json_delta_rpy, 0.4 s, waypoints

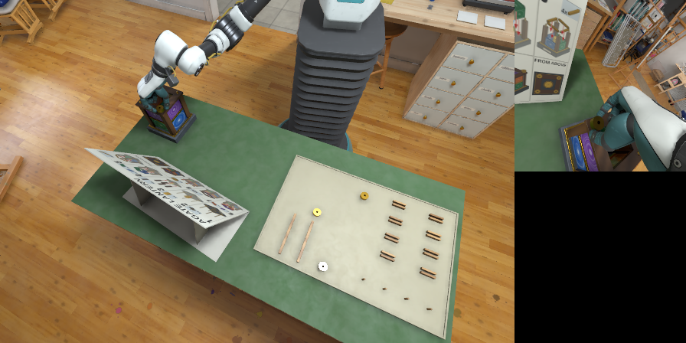R 477 -584 172, -1 -2 -100, 49 -87 1, 15, tips 15 26 125, 15 66 125, 7 45 74, -10 41 66, -21 40 60. Base. Camera 996 -111 823, -45 -13 -88, -20 98 -4

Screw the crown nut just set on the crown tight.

{"arm": {"grip": 0.07, "thumb": {"thumb_x": -17.6, "thumb_y": 6.6, "thumb_z": 0.1}, "index": {"index_x": 16.5, "index_y": -5.5, "index_z": 0.1}, "middle": {"middle_x": 0.0, "middle_y": 0.0, "middle_z": -0.1}, "ring": {"ring_x": 0.0, "ring_y": 0.1, "ring_z": -0.7}, "little": {"little_x": 0.2, "little_y": 0.0, "little_z": 0.0}}}
